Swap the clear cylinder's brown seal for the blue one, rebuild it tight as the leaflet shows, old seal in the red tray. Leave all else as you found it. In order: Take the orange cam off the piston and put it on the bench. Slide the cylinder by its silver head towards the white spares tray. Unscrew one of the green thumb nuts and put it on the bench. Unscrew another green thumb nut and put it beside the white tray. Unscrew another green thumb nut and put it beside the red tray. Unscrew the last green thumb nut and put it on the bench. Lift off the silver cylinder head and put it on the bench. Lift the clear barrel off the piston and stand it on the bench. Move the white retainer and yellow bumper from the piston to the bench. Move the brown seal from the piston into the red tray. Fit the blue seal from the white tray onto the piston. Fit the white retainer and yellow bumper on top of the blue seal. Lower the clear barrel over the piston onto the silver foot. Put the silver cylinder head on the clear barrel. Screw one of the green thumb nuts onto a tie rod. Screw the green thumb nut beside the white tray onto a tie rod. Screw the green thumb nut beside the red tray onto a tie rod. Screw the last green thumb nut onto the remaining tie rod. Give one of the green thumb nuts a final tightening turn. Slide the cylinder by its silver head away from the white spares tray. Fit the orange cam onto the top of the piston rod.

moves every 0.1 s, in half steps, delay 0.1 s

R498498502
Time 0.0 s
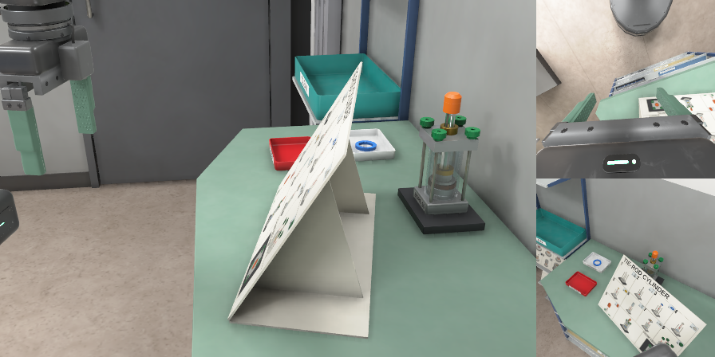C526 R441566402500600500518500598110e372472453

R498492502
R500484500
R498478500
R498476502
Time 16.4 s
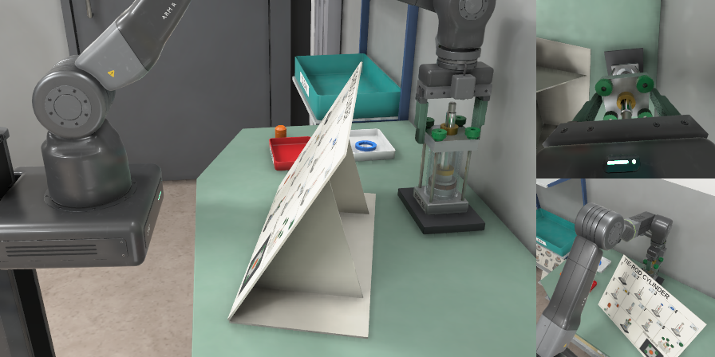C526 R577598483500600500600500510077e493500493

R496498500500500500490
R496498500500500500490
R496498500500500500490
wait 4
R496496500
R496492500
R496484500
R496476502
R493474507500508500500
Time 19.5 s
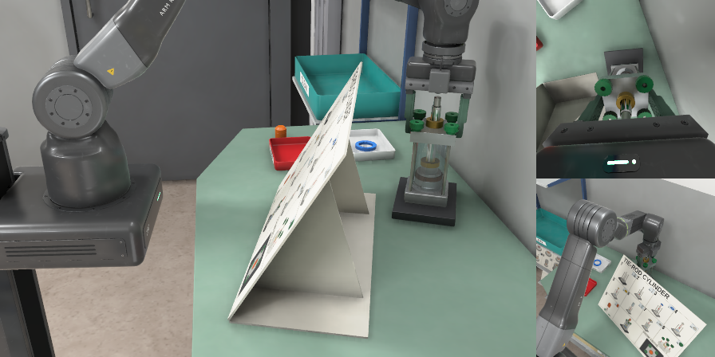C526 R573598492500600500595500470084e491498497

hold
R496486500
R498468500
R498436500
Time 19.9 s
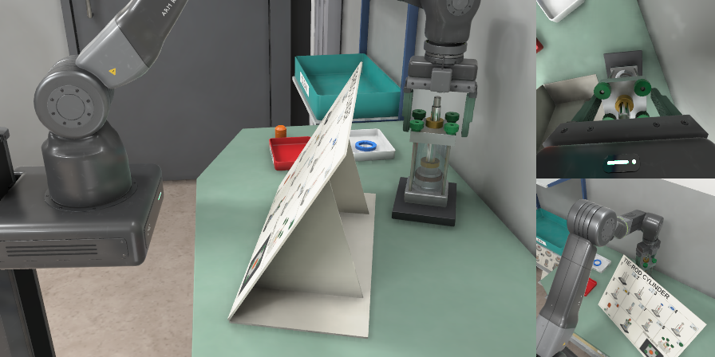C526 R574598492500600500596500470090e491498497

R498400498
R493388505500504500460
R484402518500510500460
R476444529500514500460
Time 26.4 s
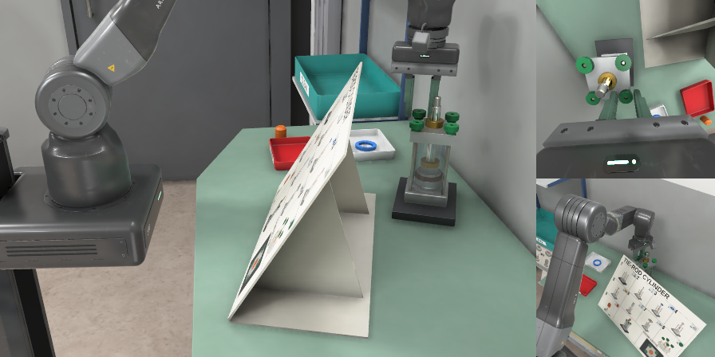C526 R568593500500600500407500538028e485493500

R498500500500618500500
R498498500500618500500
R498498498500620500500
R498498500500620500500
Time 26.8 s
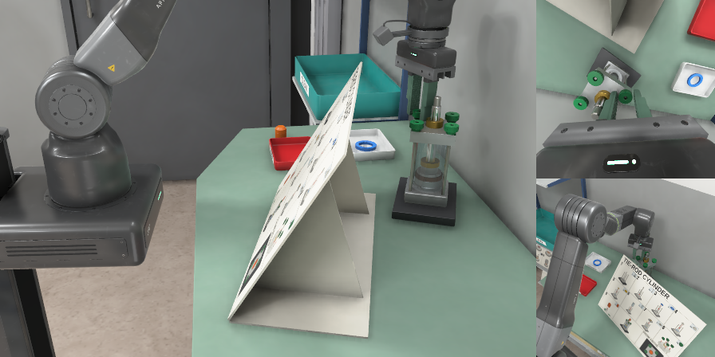C526 R568594500500600499472500596028e485494500

R498498500500620500500
R496498498500620500500
R498498498500618500500
R498498500500618498500
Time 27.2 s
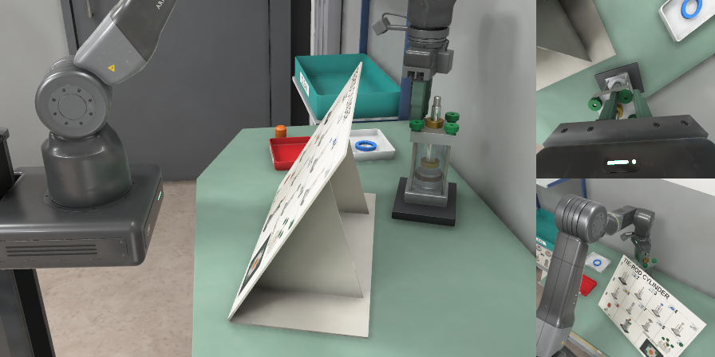C526 R568594500499600500557501582028e485494500

R498498500500620498500
R496498500500620500500
R498500500500620500500
R498500500500620500500
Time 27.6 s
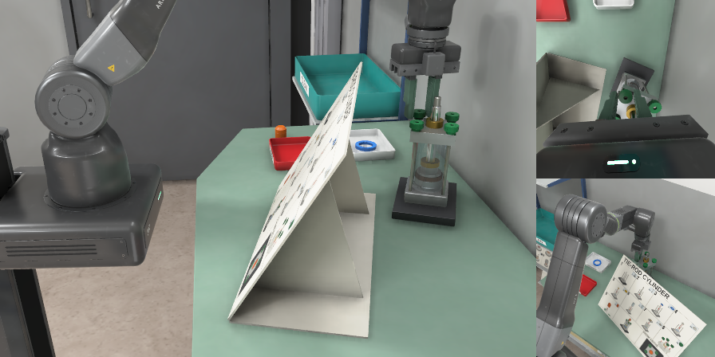C526 R568594500499600500600501506028e485494500

R498498500500618500500
R498498500500614498472
R498498500500594498500
R498498500500560500500
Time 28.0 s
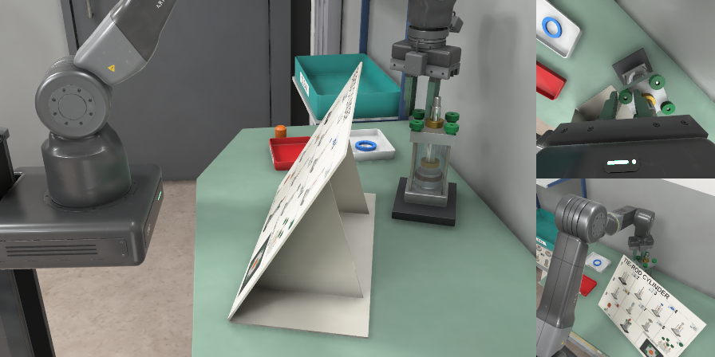C526 R568594501500600500570500429028e485494500

R498498498500486500500
R498498500500418500500
R498498500500386500500
R498498500500380500500
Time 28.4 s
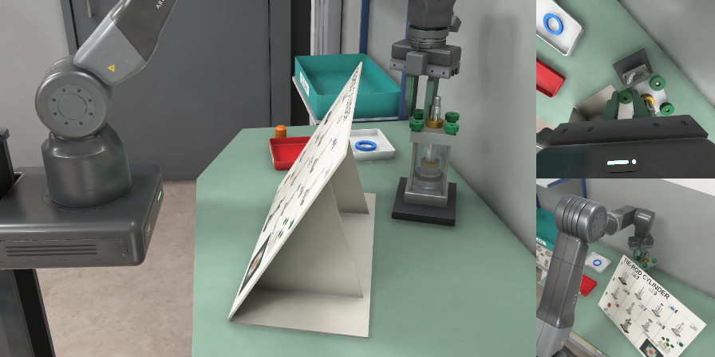C526 R568594500500600500585500447022e485494500

R498498500500380500500
R498498500500380500500
R498498498500380500500
R498498498500382500500
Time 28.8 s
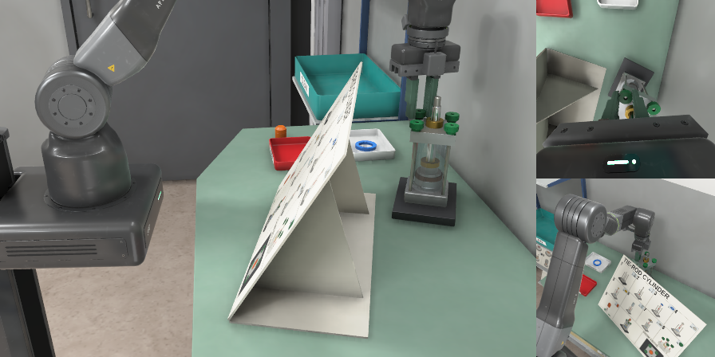C526 R568593500500600500594500534022e485493500

R498498498500382500500
R498498500500380500500
R500498500500380500500
R500498500500380500500
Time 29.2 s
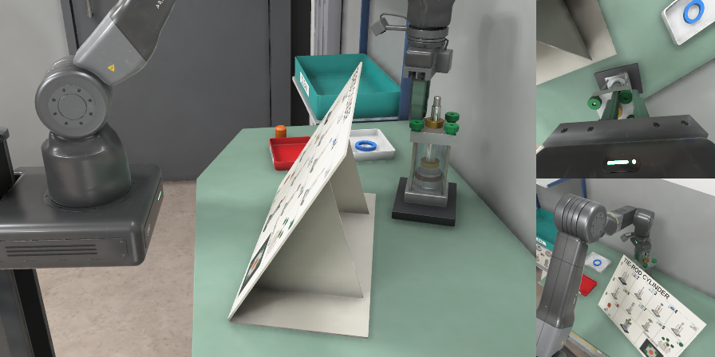C526 R568593500500600500533500595022e485493500

R500498500500380500500
R500498500500380500500
R500498500500380500500
R500498500500382500500
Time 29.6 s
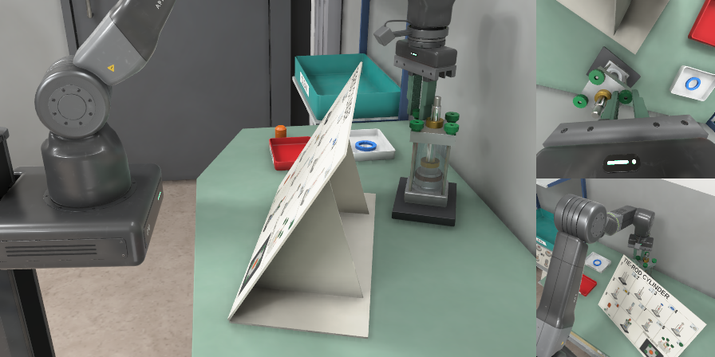C526 R568593500500600500446500584022e485493500

R500498500500382500500
R500498500500380500500
R500498500500380500500
R498498500500380500500
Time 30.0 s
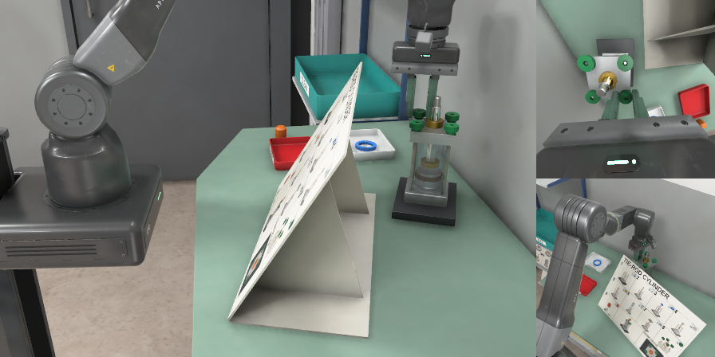C526 R568593500500600500401500511022e485493500

R498498500500380500500
R498498500500380500500
R498498500500380500500
R498498500500386500510
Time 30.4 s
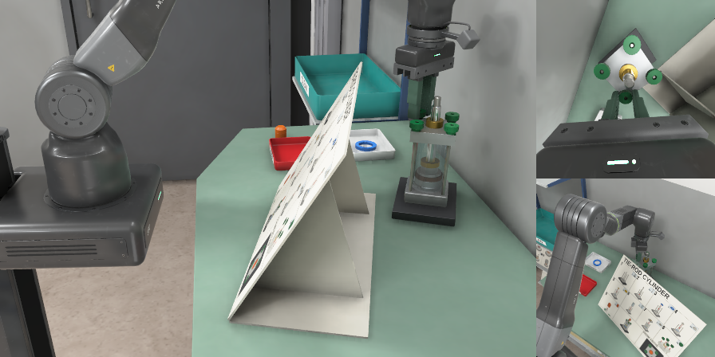C526 R568593500500600500430500429022e485493500

R498498500500406500506
R498498500500432500500
R498498500500464500500
hold
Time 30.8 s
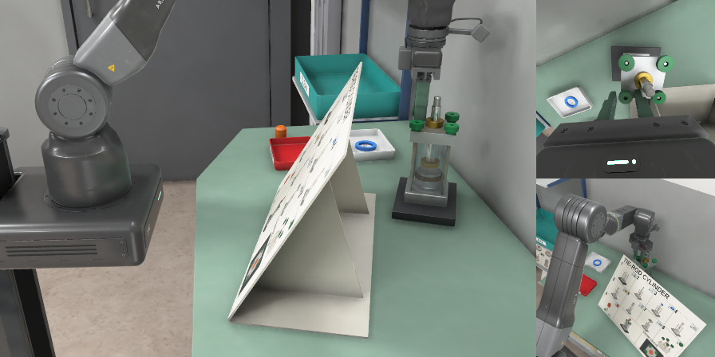C526 R568593500500600500484500401028e485493500

hold
hold
R498500500500500500500
hold
hold
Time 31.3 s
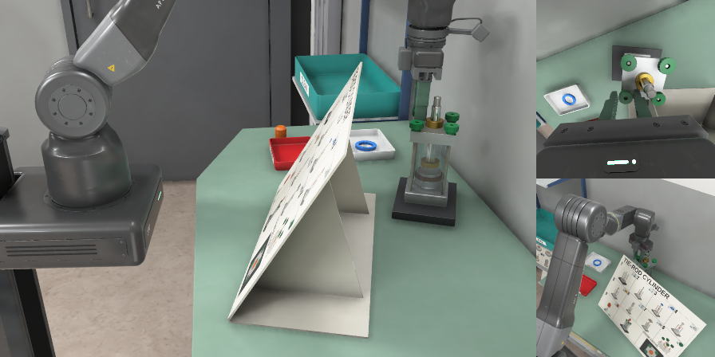C526 R568593500500600500486500401028e485493500

hold
R498498500500550500500
R498498500500600500500
R498498498500618500500
R498498498500618500500
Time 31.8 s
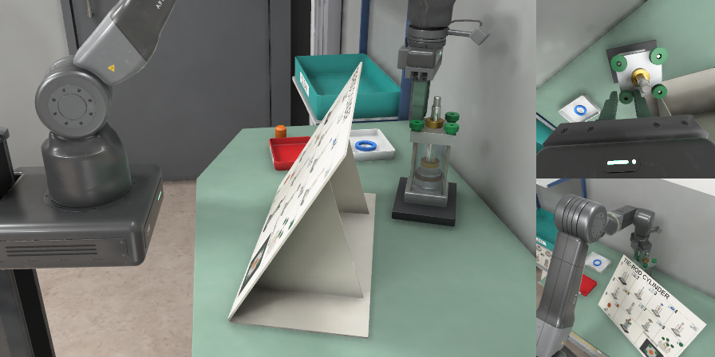C526 R568593501500600500452500412028e485493500

R498498500500620500500
R498498500500620500500
R498498500500620500500
R498498500500620500500
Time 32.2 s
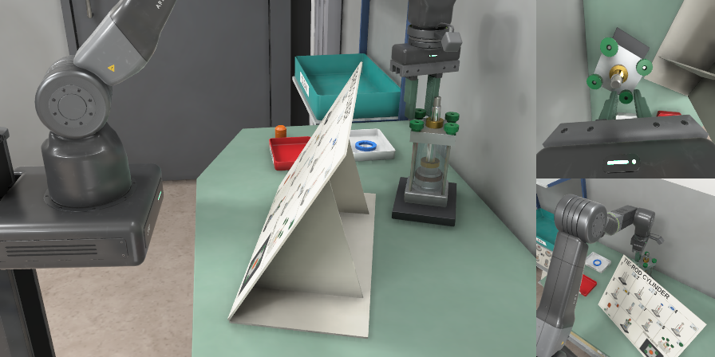C526 R568593500500600500401500483028e485493500

R496498500500618500500
R496498500500618500500
R498498498500620500500
R498500498500620500500
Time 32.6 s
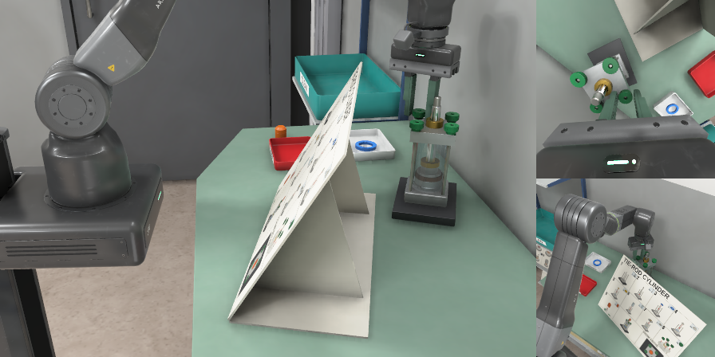C526 R568593500500600500425500566028e485493500

R498500500500620500500
R498498500500620500500
R498498500500618500500
R498498500500618500500
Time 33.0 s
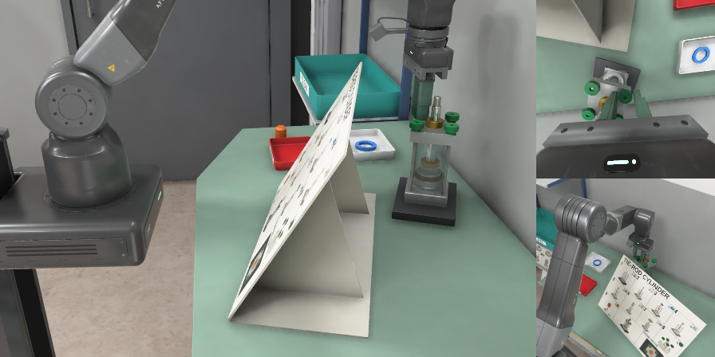C526 R568593500500600500505500600028e485493500

R498498500500620500500
R498498500500620500500
R498498500500620500500
R498500500500620500500
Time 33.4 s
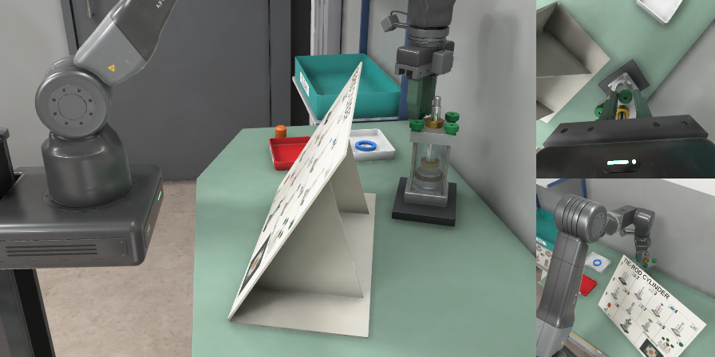C526 R568593500500600500581501558028e485494500

R498500498500618500500
R498498498500618498500
R498498500500620498500
R496498500500616500472
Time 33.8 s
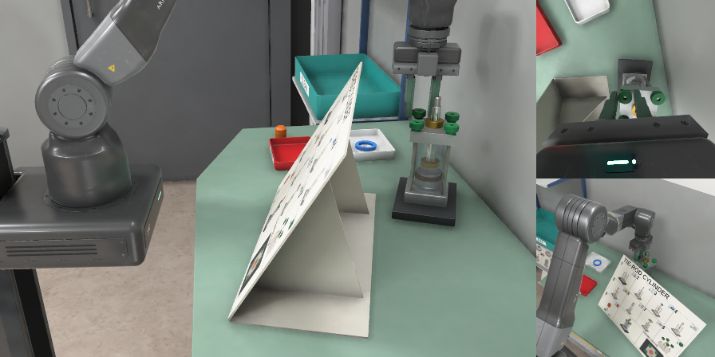C526 R568593500500600500596500473028e485494500

R498498500500594500500
R498498500500558500500
R498498500500486500500
R498498500500418500500
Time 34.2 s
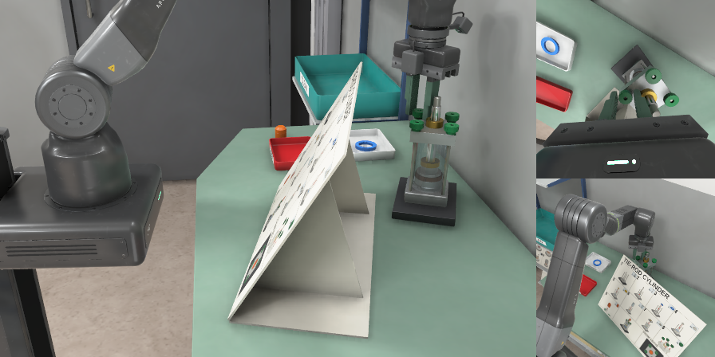C526 R568593500500600500558500419028e485493500

R498498500500386500500
R498498500500380500500
R498498500500380500500
R498498500500382500500
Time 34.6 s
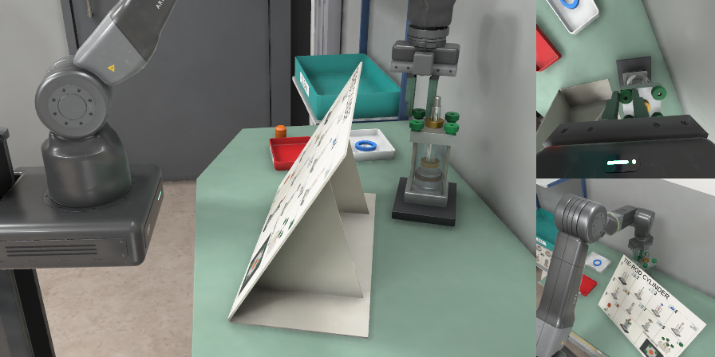C526 R568593500499600500598500478022e485494500

R498498500500382500500
R498498500500380500500
R498498500500380500500
R498498500500380500500
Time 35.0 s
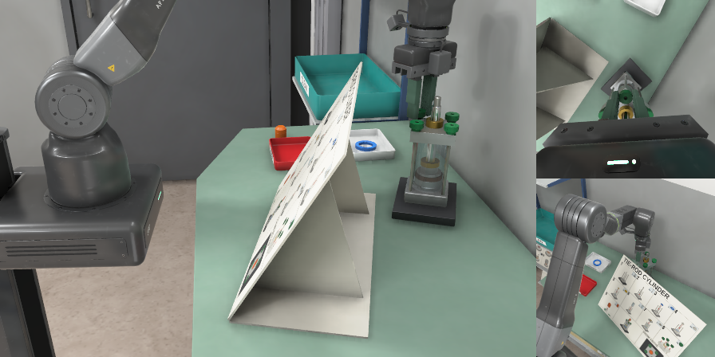C526 R568593500500600500578500563022e485493500

R498498500500380500500
R498498500500380500500
R498498500500380500500
R498498500500382500500
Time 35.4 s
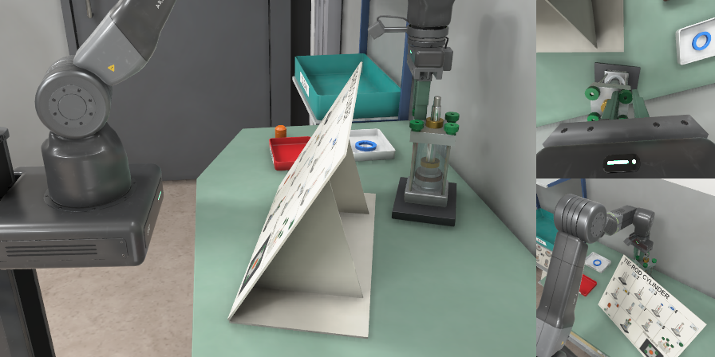C526 R568593500500600500499500600022e485493500

R498498500500382500500
R498498500500380500500
R498498500500380500500
R498498500500380500500
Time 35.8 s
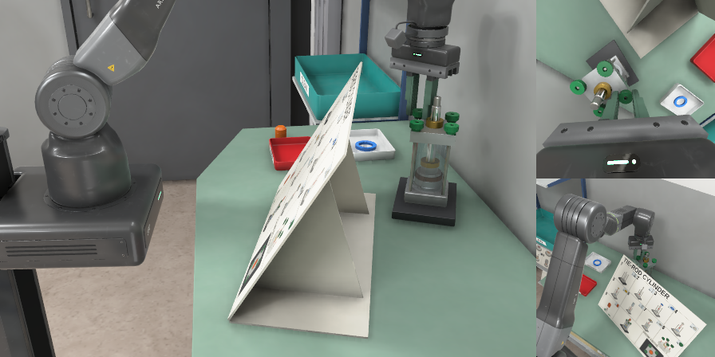C526 R568593500500600500422500562022e485493500

R498498500500380500500
R498498500500380500500
R498498500500380500500
R498498500500382500500
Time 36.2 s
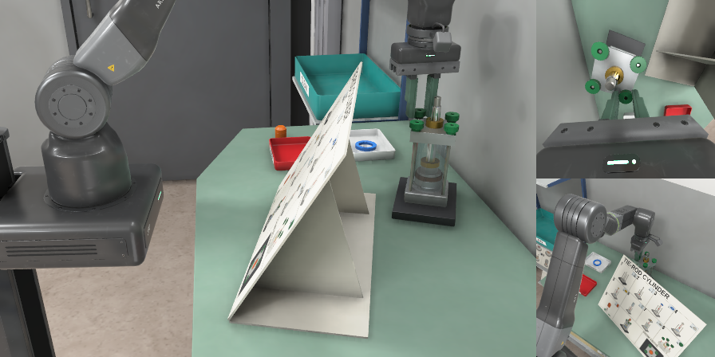C526 R568593500500600500403500477022e485493500

R498498500500382500500
R498498500500384500510
R498498500500406500505
R498498500500440500500
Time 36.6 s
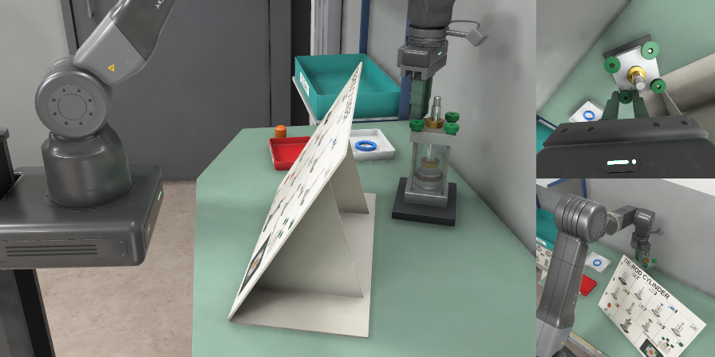C526 R568593500500600500456500410022e485493500

R498498500500512500500
R498498500500582500500
R498498500500614500500
R498498498500620500500
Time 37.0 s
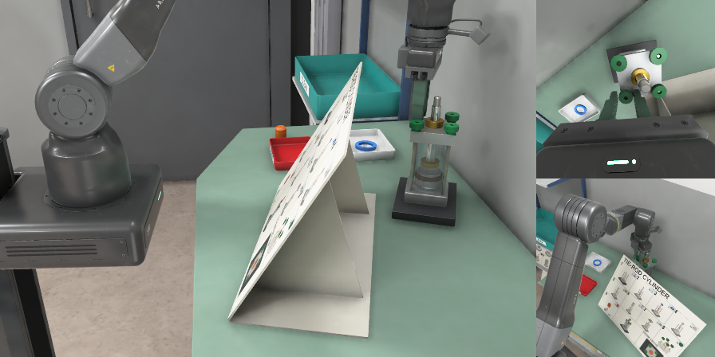C526 R568593500500600500452500412027e485493500

R498500498500620500500
R498500500500620500500
R498498500500620500500
R498498500500620500500
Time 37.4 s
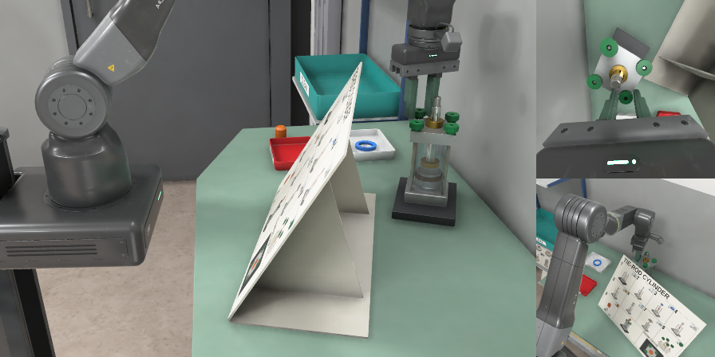C526 R568593500500600500402500483027e485493500

R498498500500620500500
R498498500500618500500
R498498500500618500500
R498498500500620500500
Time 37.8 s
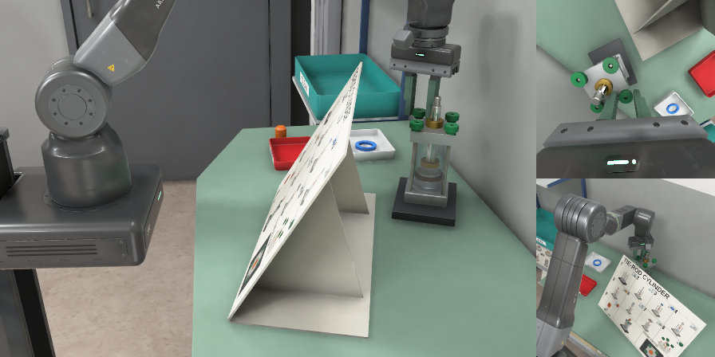C526 R568593500500600500425500566027e485493500

R498500500500620500500
R498500500500620500500
R498498498500620500500
R498498498502618500500
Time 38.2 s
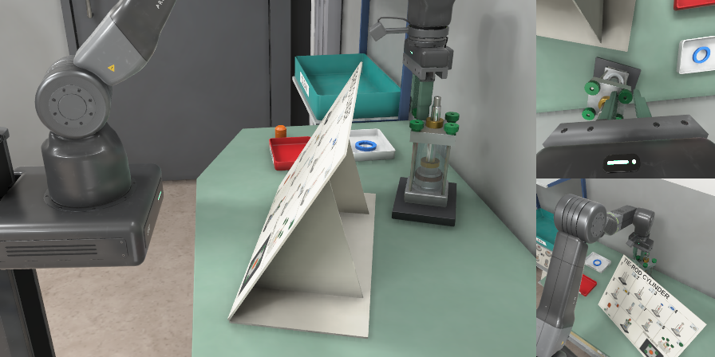C526 R568593500500600499505501600027e485493500

R496498500502618500500
R496498500500620500500
R498498500500620500500
R498498500500620500500
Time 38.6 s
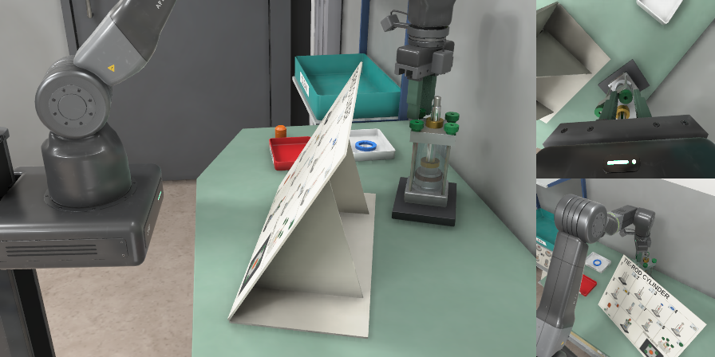C526 R568593500500600500581500558027e485493500

R498498500500620500500
R498498500500618500500
R498498500500618500500
R498500498500616500472
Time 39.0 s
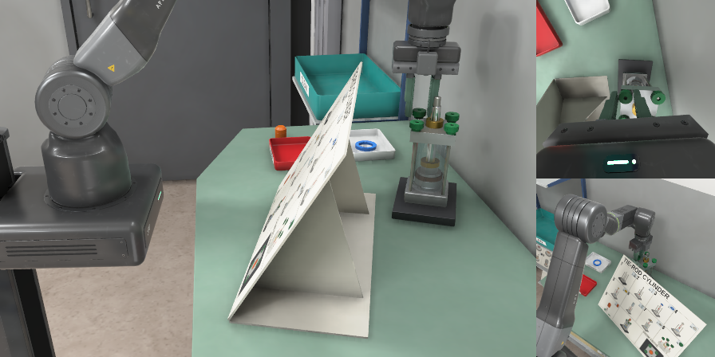C526 R568593500499600500596501473027e485493500

R498500500500594500500
R498498500500568500500
R498498498500536498500
hold
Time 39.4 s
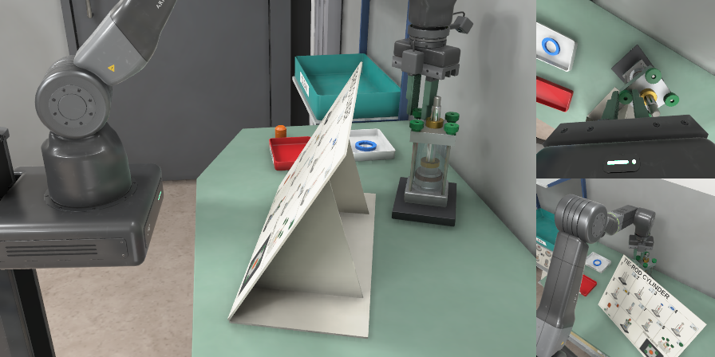C526 R568593500499600501556501417022e485494500

R498498498498502500500
hold
hold
hold
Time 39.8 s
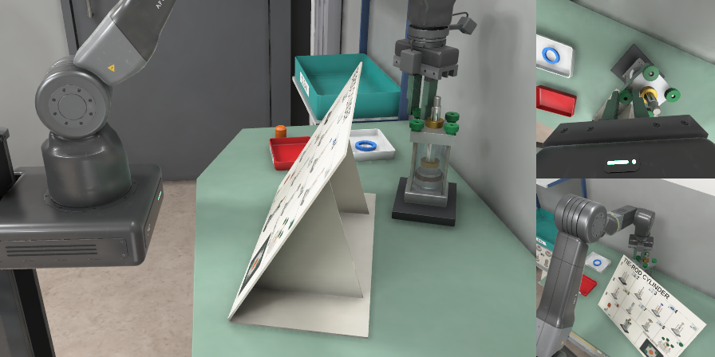C526 R568593500500600500551500414022e485493500

R498498500500450500500
R498498500500400500500
R498498498500382500500
R498498498500380500500
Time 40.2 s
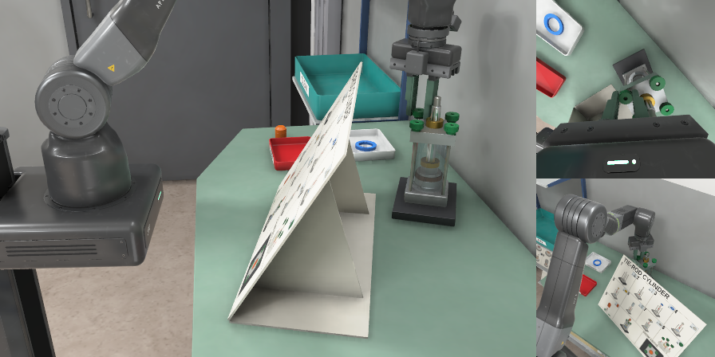C526 R568593501500600500585500447022e485493500

R498498498500380500500
R498498498500380500500
R498498498500380500500
R498498498500382500500
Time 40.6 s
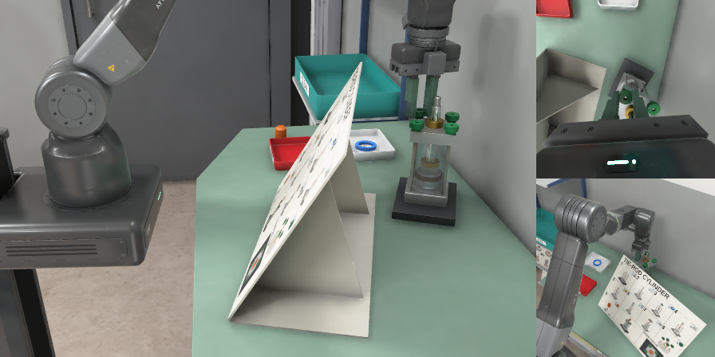C526 R568593501499600500594501534022e485494500

R498498498500382500500
R498498498500380500500
R500498498500380500500
R500498498500380500500
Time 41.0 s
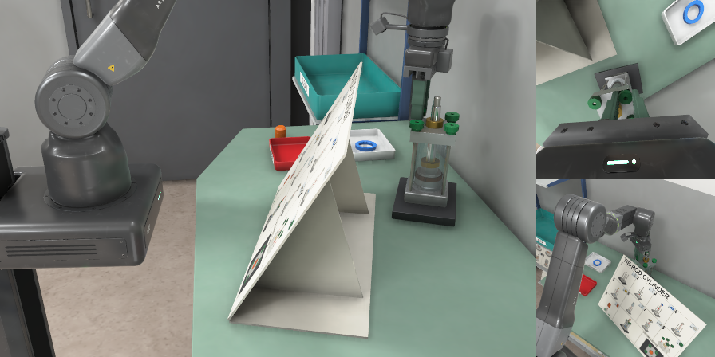C526 R568593500500600500533501595022e485493500

R500498498500380500500
R500498498500380500500
R500498500500380500500
R500498500500382498500
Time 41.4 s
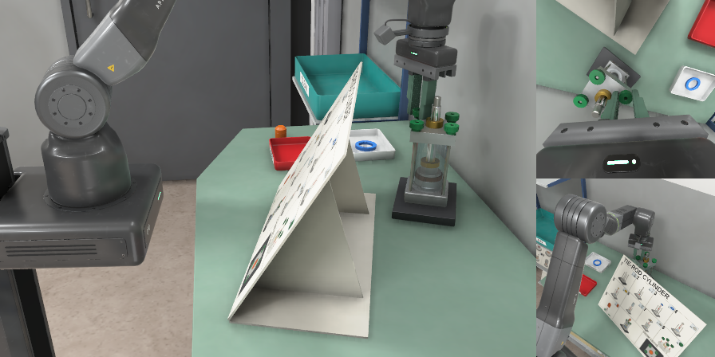C526 R568593500500600500446500584022e485493500

R500498500500382498500
R500498500500380500500
R498498500500380500500
R498498500500380500500
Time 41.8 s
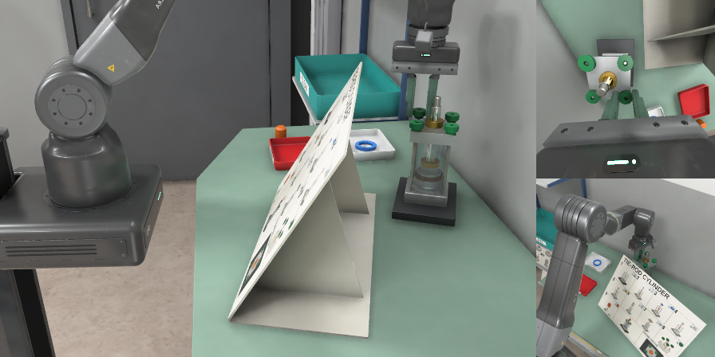C526 R568593500500600499401500511022e485493500

R498498500500380500500
R498498500502380500500
R498498500502380500500
R498498500500386500510
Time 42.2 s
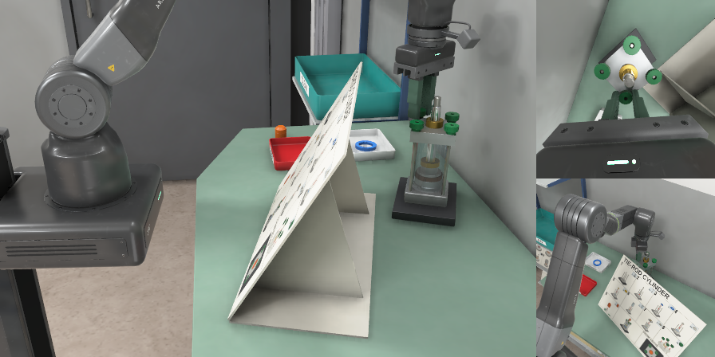C526 R568593500500600500430500429022e485493500

R498498500500406500506
R498498500500440500500
R498498500500514500500
R498498500500582500500
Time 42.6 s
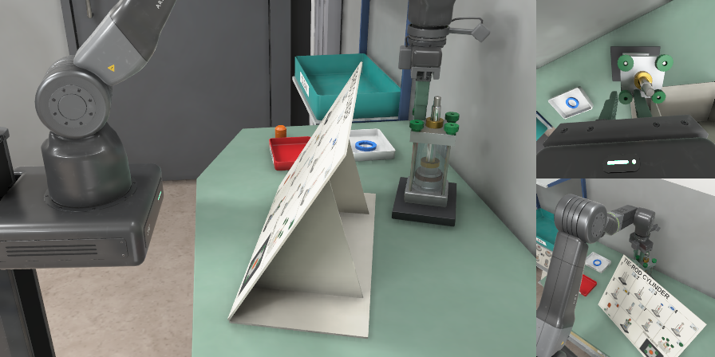C526 R568593500500600500478500403028e485493500

R498498500500614500500
R498498500500620500500
R498498500500620500500
R496498498500620500500
